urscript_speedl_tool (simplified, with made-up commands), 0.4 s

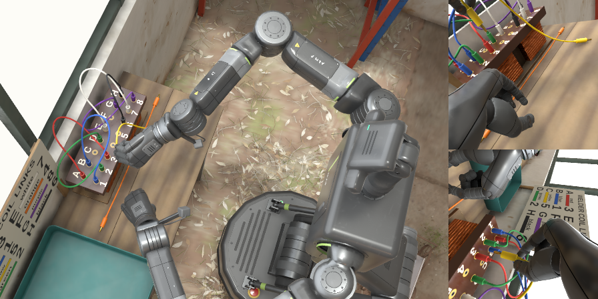R -140 1276 451, -74 61 28, -36 0 -93, 0, tips 15 37 125, 16 55 126, 6 44 66, -10 42 59, -21 41 53. L -71 1435 354, 9 97 23, 57 14 -81, 8, tips 15 -31 124, 16 -63 125, 7 -44 75, -10 -40 66, -21 -39 59. Base. Camera 1509, 10 94 34, 99 -10 0

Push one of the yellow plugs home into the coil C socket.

right: speedl(in_tool([0.029, 0.017, 0.034, 0.00, 0.00, 0.00]), a=5)
right: rq_move(255)
right: set_thumb([0.000, 0.000, 0.000])
right: set_index([0.000, 0.000, 0.000])
right: set_middle([0.000, 0.000, 0.000])
right: set_ring([0.000, 0.000, 0.000])
right: set_little([0.000, 0.000, 0.000])
left: speedl(in_tool([0.000, 0.000, 0.000, 0.00, 0.00, 0.00]), a=5)
left: rq_move(234)
left: set_thumb([0.000, 0.000, 0.000])
left: set_index([0.000, 0.000, 0.000])
left: set_middle([0.000, 0.000, 0.000])
left: set_ring([0.000, 0.000, 0.000])
left: set_little([0.000, 0.000, 0.000])
set_base([0.000, 0.000, 0.000])
